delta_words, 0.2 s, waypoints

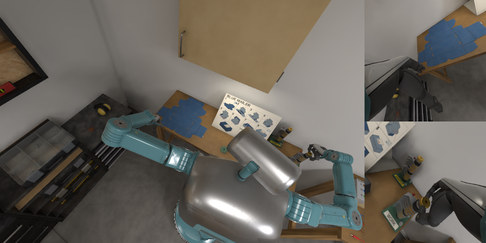R 873 965 425, 0 100 0, 27 0 96, 13, tips 18 27 107, 18 64 108, 7 45 63. L -142 957 604, -3 99 -17, -13 -17 -98, 96, tips 15 12 123, 21 -106 124, 4 -106 125. Base. Camera 1149, 3 82 57, 100 -4 0

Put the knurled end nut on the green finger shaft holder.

R right 1 down 1 away 1 tipaway 0 close 13t500507497i501491496m500500500 L right 0 B500500500
